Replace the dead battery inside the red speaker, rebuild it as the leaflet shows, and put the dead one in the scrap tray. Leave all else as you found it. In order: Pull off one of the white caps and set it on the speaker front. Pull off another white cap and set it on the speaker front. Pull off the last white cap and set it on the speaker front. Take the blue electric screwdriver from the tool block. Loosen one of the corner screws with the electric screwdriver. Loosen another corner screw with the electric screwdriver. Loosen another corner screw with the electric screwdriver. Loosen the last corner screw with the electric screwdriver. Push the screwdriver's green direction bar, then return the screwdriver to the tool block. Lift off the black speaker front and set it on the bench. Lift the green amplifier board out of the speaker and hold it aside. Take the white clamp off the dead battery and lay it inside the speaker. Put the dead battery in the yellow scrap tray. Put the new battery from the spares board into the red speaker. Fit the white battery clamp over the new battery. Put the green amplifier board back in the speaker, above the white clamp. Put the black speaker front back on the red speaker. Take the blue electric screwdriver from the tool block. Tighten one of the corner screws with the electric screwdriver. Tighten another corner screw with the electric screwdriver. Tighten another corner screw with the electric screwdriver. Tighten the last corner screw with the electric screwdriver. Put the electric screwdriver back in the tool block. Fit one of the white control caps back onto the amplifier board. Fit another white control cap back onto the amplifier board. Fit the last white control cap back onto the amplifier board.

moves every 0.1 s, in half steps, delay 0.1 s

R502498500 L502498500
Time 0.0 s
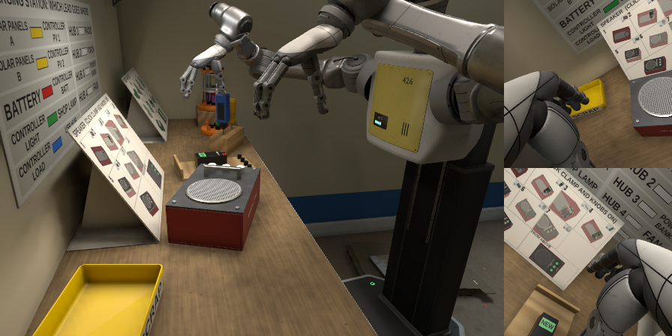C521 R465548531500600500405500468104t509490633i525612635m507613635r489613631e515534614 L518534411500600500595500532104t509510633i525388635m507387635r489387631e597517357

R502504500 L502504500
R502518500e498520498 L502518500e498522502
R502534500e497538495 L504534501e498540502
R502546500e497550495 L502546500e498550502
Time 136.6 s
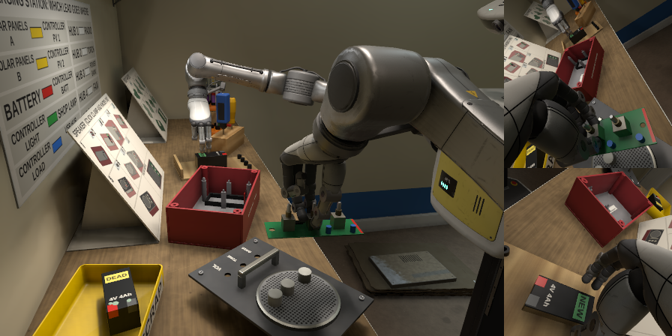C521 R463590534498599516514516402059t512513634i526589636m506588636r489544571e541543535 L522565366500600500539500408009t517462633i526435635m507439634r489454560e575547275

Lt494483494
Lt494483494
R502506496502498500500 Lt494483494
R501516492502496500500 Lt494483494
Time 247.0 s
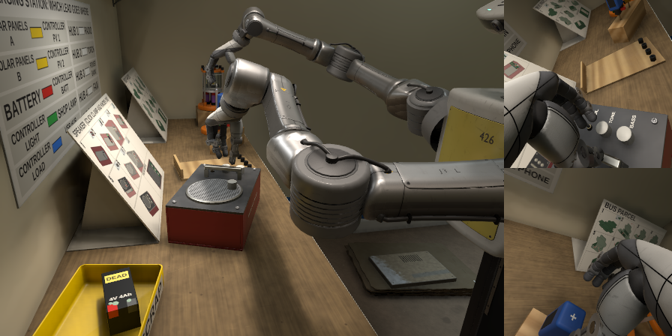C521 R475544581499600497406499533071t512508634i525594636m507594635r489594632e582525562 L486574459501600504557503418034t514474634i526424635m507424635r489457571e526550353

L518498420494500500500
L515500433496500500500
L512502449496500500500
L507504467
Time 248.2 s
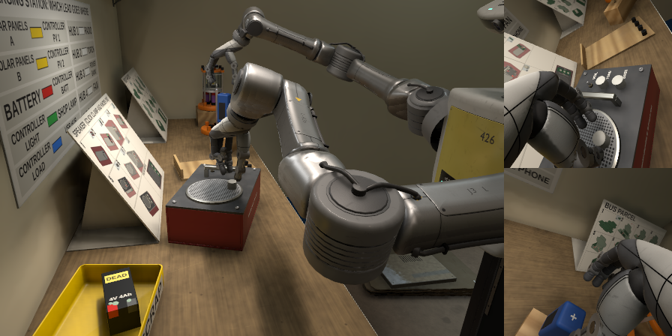C521 R475544581499600498406499533071t512508634i525594636m507594635r489594632e582526562 L489579441500600499556500417034t514474634i526424635m507424635r489457571e528554338

L502526500
L502516498
hold
hold
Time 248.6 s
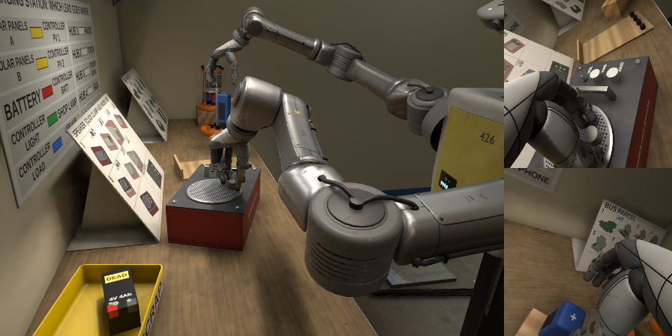C521 R475544581499600498406499533071t512508634i525594636m507594635r489594632e582526562 L489583441500600500556500417034t514474634i526424635m507424635r489457571e529557338

Lt500499500i500501500m500501500
Lt501495500i500505500m500505500
Lt501492500i500508500m500508500
Lt502490500i500510500m500510500
Lt502490500i500510500m500510500
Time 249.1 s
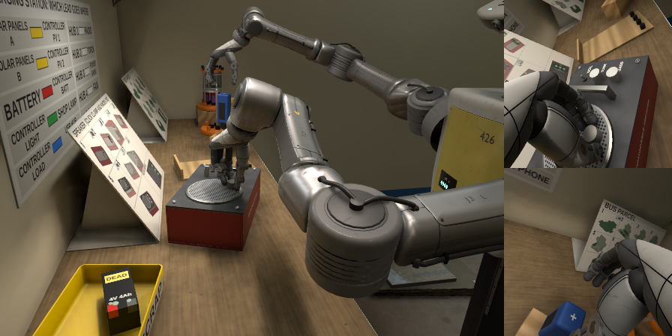C521 R475544581499600498406499533071t512508634i525594636m507594635r489594632e582526562 L489583441500600500556500417018t516467634i526432635m507432635r489457571e529557338

L504498498t500495499i499503499m500503499
Lt501485494i498506497m499505496r500500497
Lt503474489i498510495m499510494
L502494498t502475490i498512496r500500497
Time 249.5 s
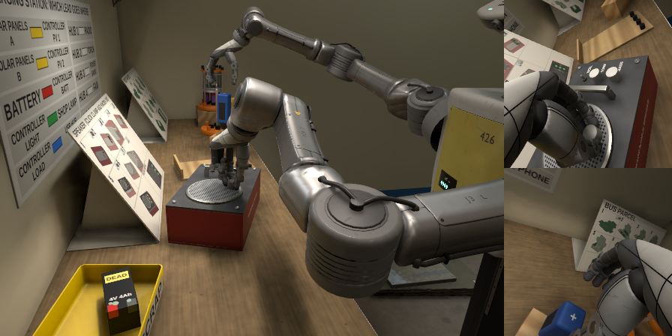C521 R475544581499600498406499533071t512508634i525594636m507594635r489594632e582526562 L489583441500600500556500417013t516463633i525433635m506435634r489456569e529557338

L502474498t502476491i498514495m500512495r500500497
L500452502t502477491r500500497
L488446527t502477491r500500497
L476454556t502477491r500499497
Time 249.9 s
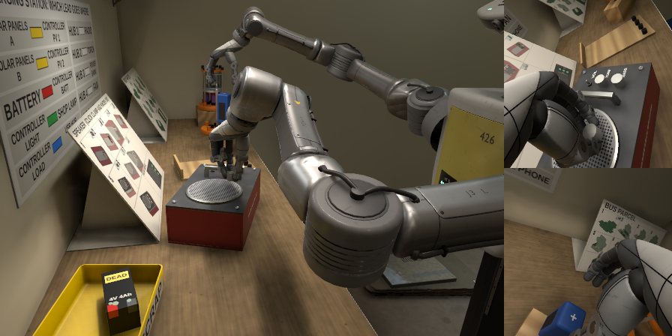C521 R475544581498600498406499533071t512508634i525594636m507594635r489594632e582526562 L487574445500600500556500417012t516463633i526434635m507435634r489456564e528551341

L464472577t502476491r500499497
L459488588t502476491r500499497
L459494588t501476491r500499498
L462498581t501476491r500499499
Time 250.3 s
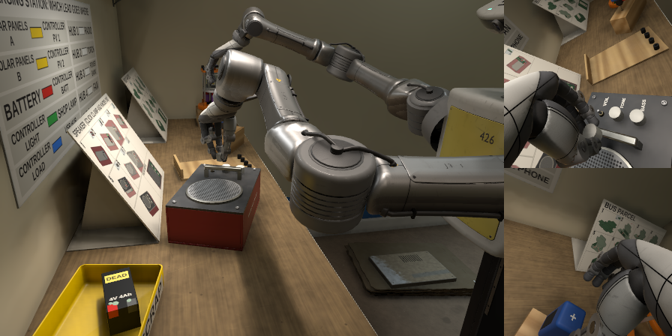C521 R475544581499600498406499533071t512508634i525594636m507594635r489594632e582526562 L479572461501600499556499417012t516463633i526434635m507435634r489455561e526546362

L475510558t501477491r500498499
L487522533t501477491e505504540
L495520510t501476491
Lt501476491
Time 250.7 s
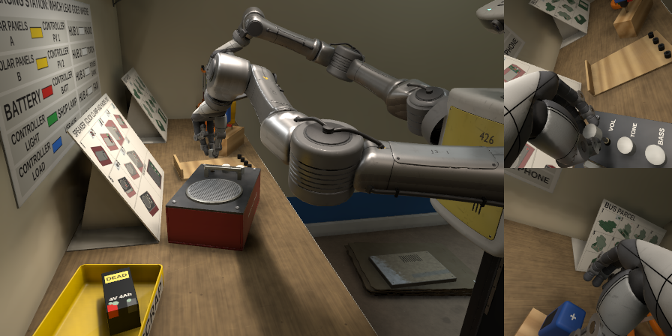C521 R475544581499600498406499533071t512508634i525594636m507594635r489594632e582526562 L475575470501600499556499417012t516463633i526434635m507435634r489453560e527545371

Lt501477491
Lt501477491
Lt501477491
Lt501477491
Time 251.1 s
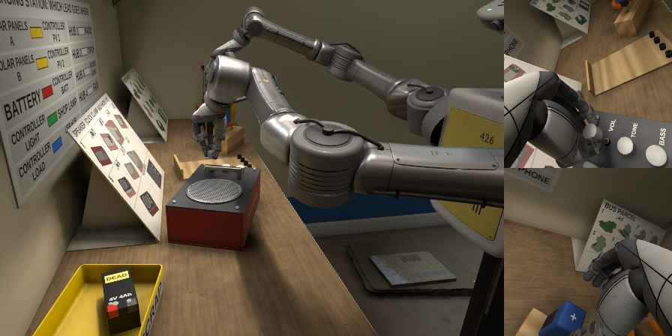C521 R475544581499600498406499533071t512508634i525594636m507594635r489594632e582526562 L475576470500600500556500417012t516463633i526434635m507435634r489453560e527546371

L502500498504500500500t501477491
L500504498508500499500t501477491
L500512498508500499500t501477491
L502520498t501477491
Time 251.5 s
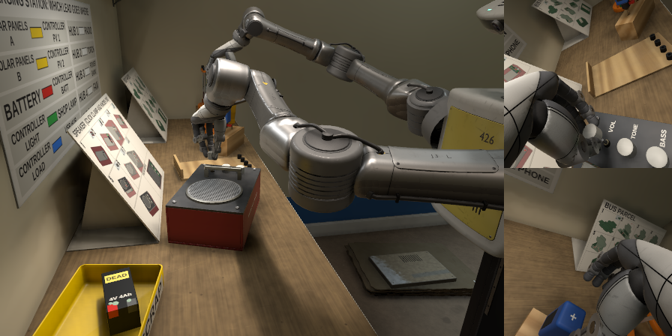C521 R475544581499600498406499533071t512508634i525594636m507594635r489594632e582526562 L475577470500600503556503417012t516463633i526434635m507435634r489453560e527548370

L504522500t501477491
L504516500t501477491
L502512498t501477491
L502512498t501477491
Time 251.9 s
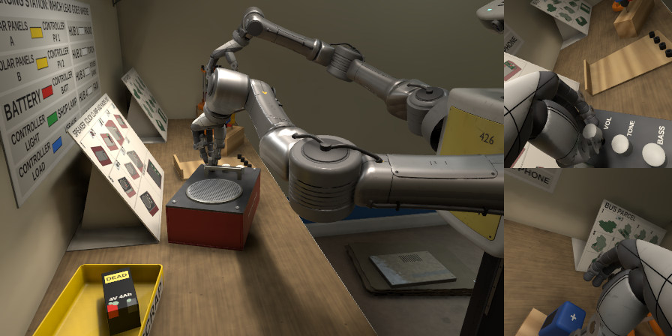C521 R475544581499600498406499533071t512508634i525594636m507594635r489594632e582526562 L475581470500600504556503418012t516463633i526434635m507435634r489453560e527551369

L504510498t501477491
L504504498t500477491
Lt500477491m499511495
Lt500477491
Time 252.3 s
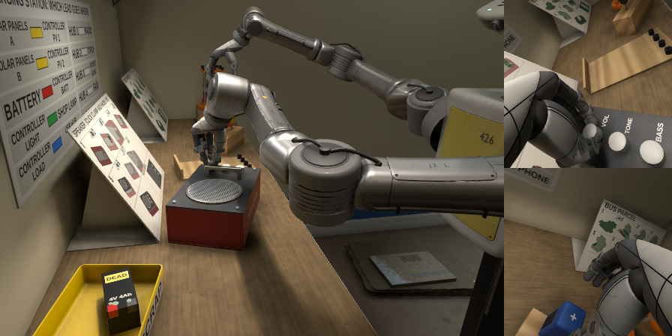C521 R475544581499600498406499533071t512508634i525594636m507594635r489594632e582526562 L475583470500600504556503417012t516463633i526434635m506435634r489453560e527552369

Lt500477491
L502500498t501475490i497515495m500512495
L502504498t501474489
L502508498t501474489
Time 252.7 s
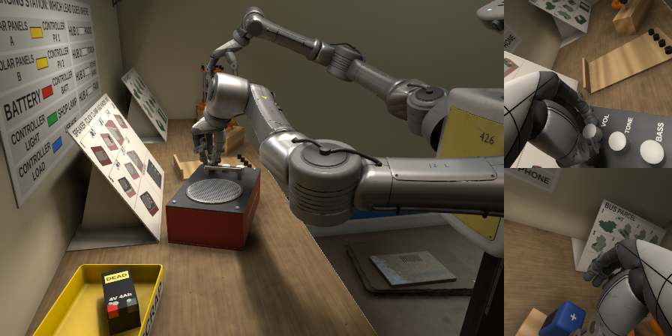C521 R475544581499600498406499533071t512508634i525594636m507594635r489594632e582526562 L475584470500600504556503418012t516463633i526434635m507435635r489453560e527552369

L504510498t500474489
L504512498t500475489i497516494
L502516498t500475490m499513494
L502516498t500475490
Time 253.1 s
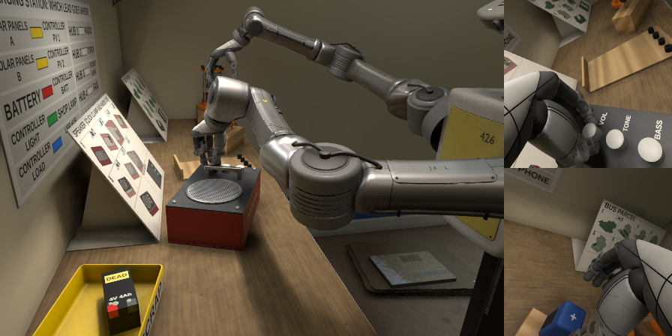C521 R475544581498600498406499533071t512508634i525594636m507594635r489594632e582526562 L475585470500600504556504418012t516463633i526434635m506435634r489453560e527554369

L502514498t500475490
L502510498t500475490m500512495
L502504498t500475490
L502498498t500475490
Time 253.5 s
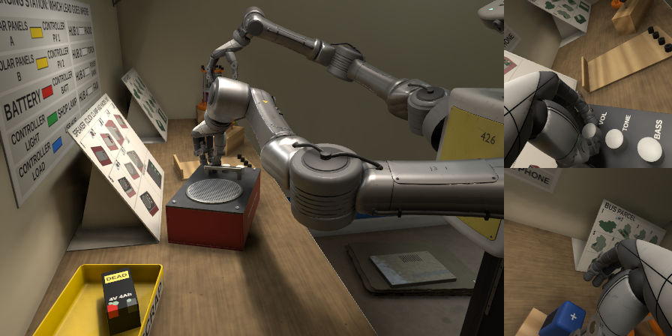C521 R475544581499600498406499533071t512508634i525594636m507594635r489594632e582526562 L475585470500600504556503418012t516463633i526434635m507435634r489453560e527554369

L502494498t500475490
L502490498t500474490
L502488498t500474490
L504490498t500474489
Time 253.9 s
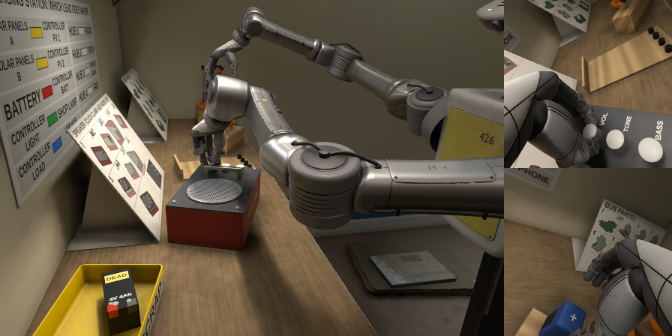C521 R475544581499600498406499533071t512508634i525594636m507594635r489594632e582526562 L475584470501600504556503417013t516463633i526434635m507435635r489453560e527553369

Lt500474489
Lt500474489
Lt499474489
Lt499474489
Lt499486495i499508497m500506497
Lt500501500i500501500m500501500
Li500499500m500499500
hold
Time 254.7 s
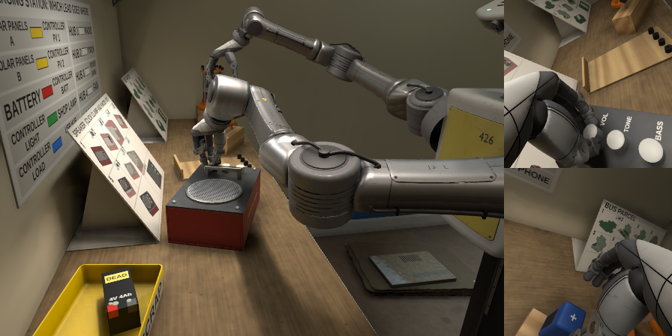C521 R475544581499600498406499533071t512508634i525594636m507594635r489594632e582526562 L475584470500600504556503418015t516465634i526433636m507434635r489453560e527553369

Lt500500499i499499500m500499500
Lm500499500
L502498498t499504500i500496500m500495500r500500501
Lt498509500i500491499m500490499r500502505
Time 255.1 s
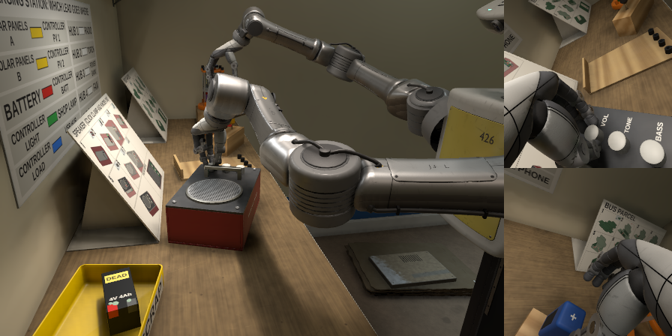C521 R475544581499600498406499533071t512508634i525594636m507594635r489594632e582526562 L475583470500600504556503418020t516467633i525431636m507432635r489453560e527552369

Lt499508501i500493500m500492500r500501505
Lm500496500r500501506
Lr500501505
Li500501500r500502505
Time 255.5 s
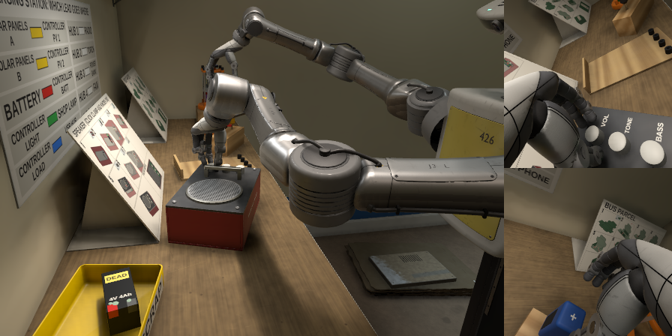C521 R475544581499600498406499533071t512508634i525594636m507594635r489594632e582526562 L475583470500600504556503418034t515474634i526424636m507424635r489455569e527552369

L504486496
L504462494
L507442489t500502501i500498500m500498501r500500501
L513434483t500502500m500498500
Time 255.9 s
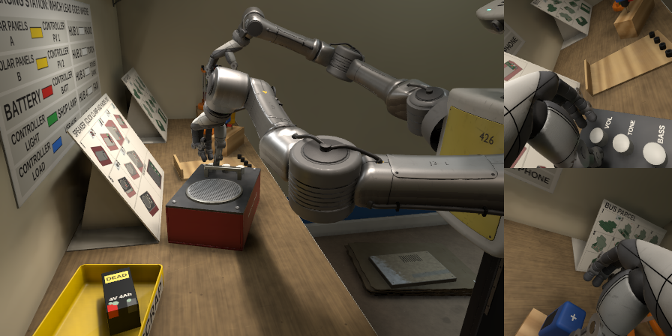C521 R475544581499600498406499533071t512508634i525594636m507594635r489594632e582526562 L475575469500600504556503418036t514476634i526423636m507423635r489456571e526549369

L518440476t499503500i500496500m500497500
L522450472m500497500
L522458468e498474476
L523464466t499504500i500497500m500496500
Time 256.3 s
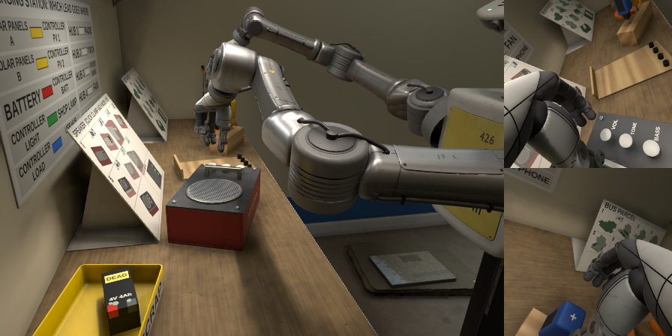C521 R475544581499600498406499533071t512508634i525594636m507594635r489594632e582526562 L479566464500600504557503418042t514478634i526420636m507420635r489456571e526543363

L525464464t500503500i500498500m500498500
L525464464t499505500i500495500m500495500
L525464464t500502500i500498500m500499500
L525466464t499504500i500496500m500496500
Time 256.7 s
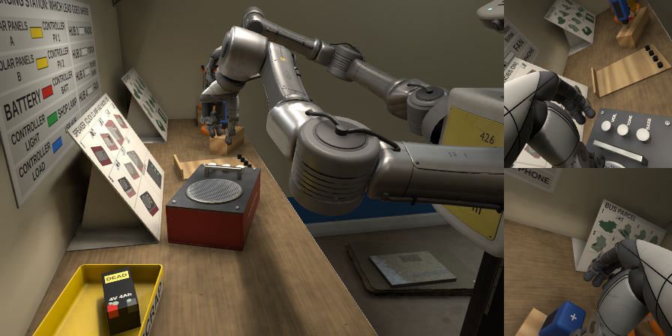C521 R475544581499600498406499533071t512508634i525594636m507594635r489594632e582525562 L484558456500600504557504418051t513483634i526416636m507416635r489456571e526540355

L525466462t500502500i500498500m500499500
L525464462t499505500i500495500m500495500
L525464464t500502500i500498500m500498500
L523466466t499504500i500496500m500496500
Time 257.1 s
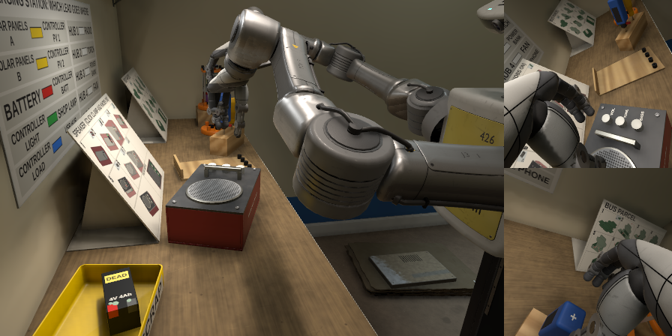C521 R475544581499600498406499533071t512508634i525594636m507594635r489594632e582525562 L489551449500600504557503418059t512487634i526412636m507412635r489456571e527537348

L518474476t499505500i500495500m500494500
L509488487
hold
L502498498
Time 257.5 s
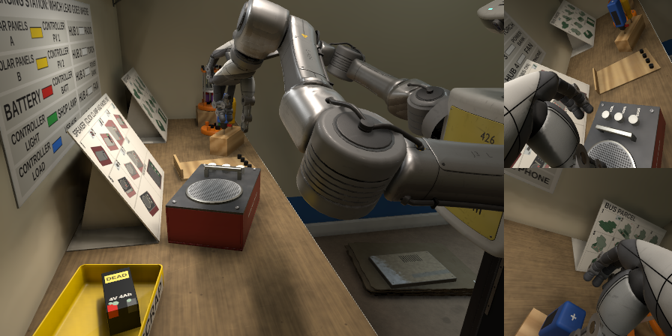C521 R475544581499600498406499533071t512508634i525594636m507594635r489594632e582526562 L491548446500600504556503418068t512491634i526407636m507406635r489456571e527536345

hold
hold
hold
hold
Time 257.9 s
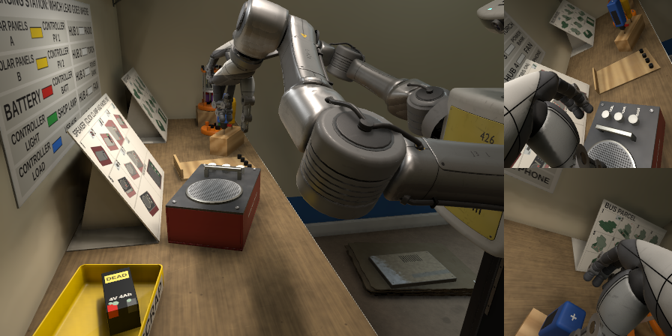C521 R475544581499600498406499533071t512508634i525594636m507594635r489594632e582526562 L491548446500600504556503418069t512491634i526407636m507406635r489456571e527535345

hold
hold
hold
hold
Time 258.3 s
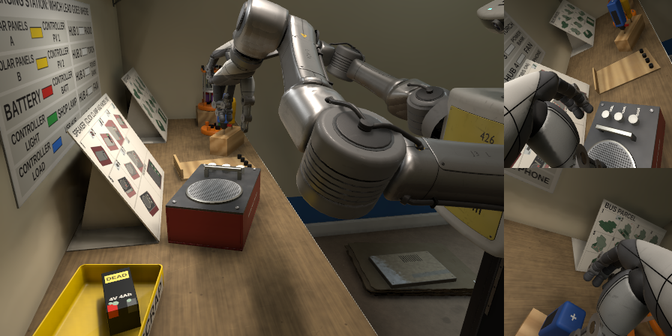C521 R475544581499600498406499533071t512508634i525594636m507594635r489594632e582526562 L491548446501600504556503418069t512491634i526407636m507406635r489456571e527535345

done
